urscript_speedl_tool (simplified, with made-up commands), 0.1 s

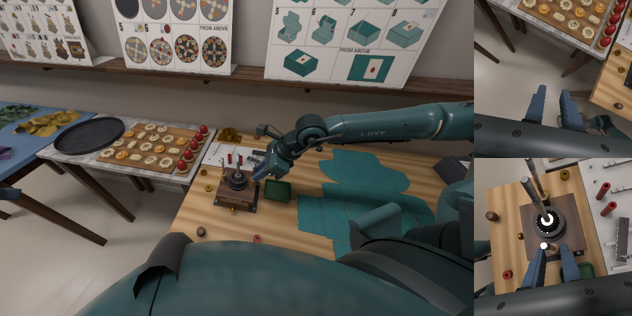R 63 394 315, -49 86 10, 20 1 98, 23. L -429 251 153, -1 87 50, 100 -1 4, 23. Base. Head -20 46. Camera 530, 0 72 70, 100 0 0

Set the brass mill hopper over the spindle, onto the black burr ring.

right: speedl(in_tool([0.124, -0.002, -0.184, 0.00, 0.00, 0.00]), a=5)
right: rq_move(202)
left: speedl(in_tool([0.000, 0.000, 0.000, 0.00, 0.00, 0.00]), a=5)
left: rq_move(202)
set_base([0.000, 0.000, 0.00])
set_head([0.00, 0.00])
